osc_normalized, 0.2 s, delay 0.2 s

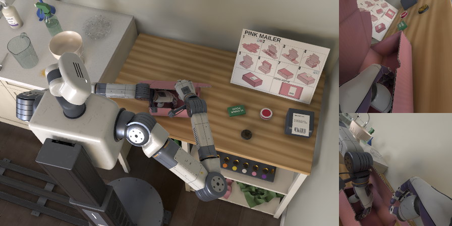R 408 -269 1028, 41 21 -89, 70 55 45, 10, tips 15 34 125, 21 49 122, 3 70 128, -12 61 122, -28 62 110. L 439 -182 817, 1 0 -100, -61 79 -1, 44, tips 13 -21 123, 20 -82 125, 4 -80 125, -12 -81 121, -27 -83 109. Base. Camera -503 -559 2399, 49 19 -85, 26 -96 -7

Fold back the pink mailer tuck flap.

[-0.014, -0.114, -0.137, 0.008, 0.090, -0.028, 0.70, 0.000, 0.000, 0.000, 0.001, 0.030, -0.001, 0.000, -0.020, -0.014, -0.002, -0.010, -0.003, 0.000, 0.000, 0.000, 0.000, 0.000, 0.000, 0.000, 0.000, 0.000, -0.23, 0.008, 0.016, 0.002, 0.000, 0.000, 0.000, 0.000, 0.000, 0.000, 0.000, 0.000, 0.000, 0.000, 0.000, 0.000, 0.000, 0.001, 0.001]
